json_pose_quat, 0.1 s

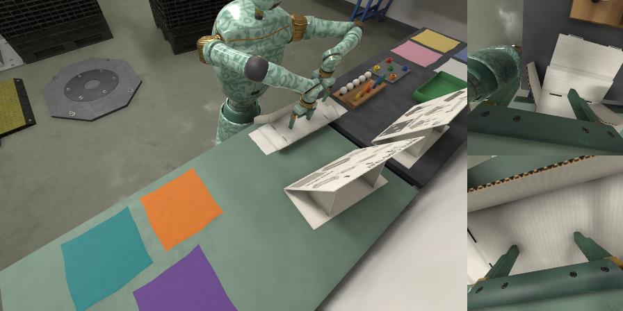R 477 81 15, 1 0 -100, -9 100 0, 110. L 373 262 53, 0 0 -100, 99 10 0, 95. Base. Camera 1005 -571 818, -51 26 -82, 45 89 0
{"right": {"position": [0.477, 0.081, 0.015], "rotation": [0.003, -0.047, 0.999, 0.000], "gripper": 0.110}, "left": {"position": [0.373, 0.262, 0.053], "rotation": [0.001, 0.670, 0.742, 0.002], "gripper": 0.095}, "base": [0.000, 0.000, 0.000]}

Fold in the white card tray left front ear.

{"right": {"position": [0.476, 0.081, 0.005], "rotation": [0.001, -0.047, 0.999, 0.000]}, "left": {"position": [0.374, 0.262, 0.047], "rotation": [0.000, 0.670, 0.742, 0.001]}}
